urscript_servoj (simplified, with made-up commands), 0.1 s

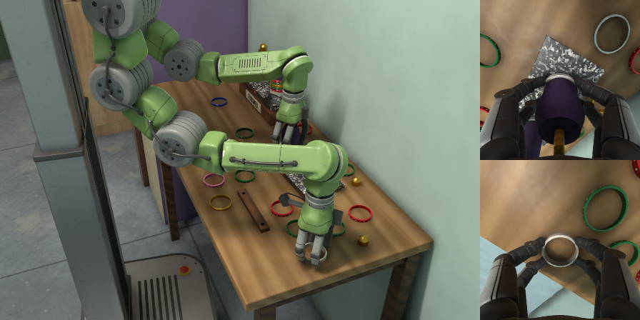R joints 29 -10 42 64 140 119 59, 427 -392 815, 0 0 -100, 63 78 0, 42, tips 19 -28 146, 18 30 146, -18 30 146, -18 -29 146. L joints -27 4 38 58 136 125 24, 488 -11 854, 0 0 -100, 76 65 0, 42, tips 19 29 146, 18 -29 146, -18 -29 146, -18 29 146. Torso joints 771. Base. Camera 108 -1111 1617, 17 80 -58, 98 -22 -2
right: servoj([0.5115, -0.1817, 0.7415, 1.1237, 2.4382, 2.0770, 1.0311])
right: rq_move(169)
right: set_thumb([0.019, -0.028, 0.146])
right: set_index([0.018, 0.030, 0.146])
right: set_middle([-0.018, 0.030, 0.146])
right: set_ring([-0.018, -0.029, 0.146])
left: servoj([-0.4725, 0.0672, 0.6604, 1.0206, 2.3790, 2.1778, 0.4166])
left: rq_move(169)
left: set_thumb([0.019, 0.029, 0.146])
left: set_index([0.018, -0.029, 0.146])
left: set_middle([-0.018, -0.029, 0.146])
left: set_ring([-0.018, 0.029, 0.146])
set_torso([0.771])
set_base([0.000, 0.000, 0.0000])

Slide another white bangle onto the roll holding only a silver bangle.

right: servoj([0.5110, -0.1947, 0.7663, 1.1322, 2.4184, 2.1110, 1.0122])
right: rq_move(199)
right: set_thumb([0.018, -0.013, 0.141])
right: set_index([0.018, 0.008, 0.139])
right: set_middle([-0.018, 0.009, 0.140])
right: set_ring([-0.018, -0.007, 0.140])
left: servoj([-0.4724, 0.0655, 0.6616, 1.0219, 2.3783, 2.1786, 0.4157])
left: rq_move(199)
left: set_thumb([0.019, 0.022, 0.144])
left: set_index([0.019, -0.018, 0.143])
left: set_middle([-0.017, -0.018, 0.143])
left: set_ring([-0.017, 0.018, 0.143])
set_base([0.000, 0.000, 0.0002])
